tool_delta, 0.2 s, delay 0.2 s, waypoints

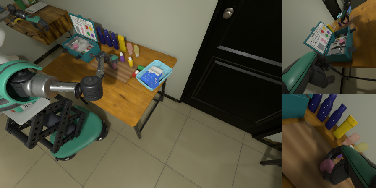R -286 782 758, 0 100 1, 29 -1 96, 36, tips 15 22 124, 25 71 125, 6 73 125, -10 41 57, -22 41 52. L -889 628 1059, 17 99 1, -99 17 -3, 22, tips 15 -29 125, 21 -65 125, 4 -65 126, -13 -66 122, -28 -68 109. Base. Camera 1528, -6 86 51, 100 7 0

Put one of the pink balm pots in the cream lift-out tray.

R501500471499500499485t502521495i498489498m500489497r500501499l500500500 L500500500500501501501t500500500i500500500m500501500r500500500l500500500 B500500500
